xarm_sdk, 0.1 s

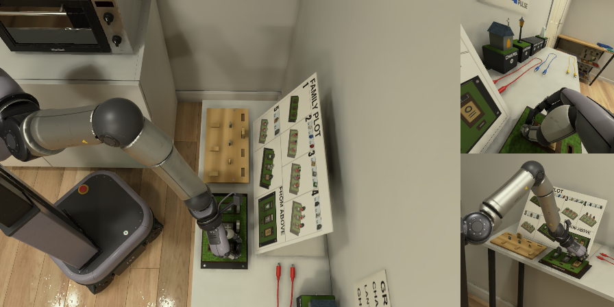R 241 -631 48, 39 -37 -84, -77 -64 -7, 13, tips 14 21 104, 13 54 105, 5 38 53, -9 35 48. Base. Camera 65 -764 1065, 32 30 -90, 68 -74 0
arm.set_servo_cartesian([240.8, -631.5, 48.2, -175.2, -32.1, -52.8])
arm.set_gripper_position(132)
arm.move_thumb(13.6, 21.0, 104.5)
arm.move_index(13.1, 54.4, 105.4)
arm.move_middle(5.3, 37.7, 53.0)
arm.move_ring(-8.7, 35.5, 47.7)
base.move(0.0, 0.0, 0.0)

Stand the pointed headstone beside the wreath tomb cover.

arm.set_servo_cartesian([241.4, -626.8, 43.5, -179.1, -40.3, -49.8])
arm.set_gripper_position(0)
arm.move_thumb(14.0, 33.3, 101.5)
arm.move_index(14.6, 43.2, 102.3)
arm.move_ring(-8.7, 35.5, 47.6)
